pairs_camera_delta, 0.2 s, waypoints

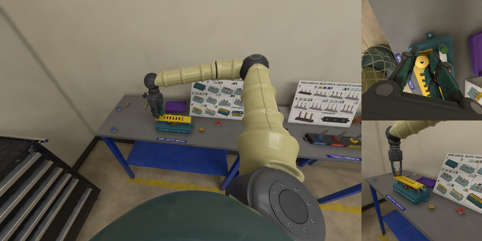R -149 -42 848, 0 71 70, 63 -55 55, 25. Base. Head -35 45. Camera 702, 0 -71 -71

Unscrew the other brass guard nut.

position x=+0 y=+0 z=+1 rotation rx=+0.0 ry=-13.1 rz=-13.1 grip=+11
